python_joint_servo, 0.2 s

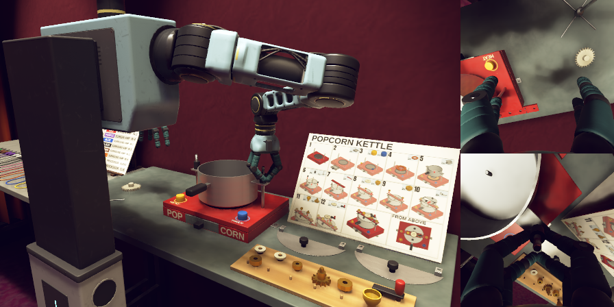R joints 70 60 -92 119 71 -78 107, 390 -211 979, 0 0 -100, 70 -71 0, 15, tips 19 -16 130, 19 16 131, -19 6 127, -19 -6 127. L joints 73 69 -84 134 -101 87 140, 347 220 1051, 0 0 -100, 26 97 0, 112, tips 18 66 131, 19 -66 131, -19 -66 131, -19 66 131. Torso joints 839. Base. Camera -460 -686 1301, 79 56 -25, 57 -82 -1
right.servo_j([1.228, 1.042, -1.614, 2.079, 1.246, -1.361, 1.867])
right.gripper.move(0.015)
right.move_thumb(0.019, -0.016, 0.130)
right.move_index(0.019, 0.016, 0.131)
right.move_middle(-0.019, 0.006, 0.127)
right.move_ring(-0.019, -0.006, 0.127)
left.servo_j([1.273, 1.204, -1.467, 2.338, -1.771, 1.521, 2.441])
left.gripper.move(0.112)
left.move_thumb(0.018, 0.066, 0.131)
left.move_index(0.019, -0.066, 0.131)
left.move_middle(-0.019, -0.066, 0.131)
left.move_ring(-0.019, 0.066, 0.131)
torso.move(0.839)
base.move(0.000, 0.000, 0.000)

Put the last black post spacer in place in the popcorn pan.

right.servo_j([1.228, 1.043, -1.614, 2.081, 1.246, -1.361, 1.868])
right.gripper.move(0.001)
right.move_thumb(0.019, -0.008, 0.128)
right.move_index(0.019, 0.003, 0.126)
right.move_middle(-0.019, 0.001, 0.125)
right.move_ring(-0.019, -0.001, 0.125)
left.move_thumb(0.018, 0.066, 0.132)
left.move_index(0.019, -0.066, 0.132)
